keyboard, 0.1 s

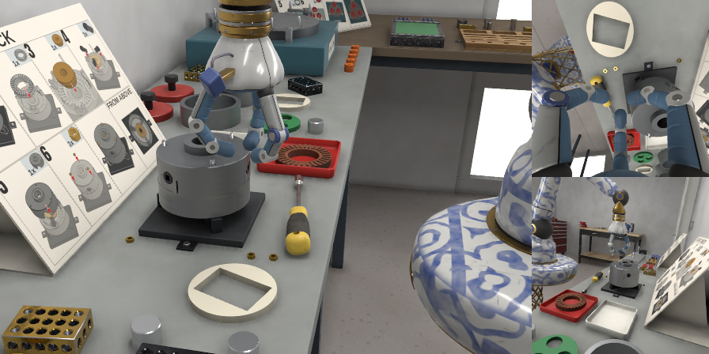R -25 284 672, -2 100 0, -64 -1 77, 26, tips 0 -25 133, 16 9 133, -16 10 133. Base. Camera 426, 0 42 91, 100 0 0

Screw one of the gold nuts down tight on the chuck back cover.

> d2 f6 s3 x5 thumb 0 3 0
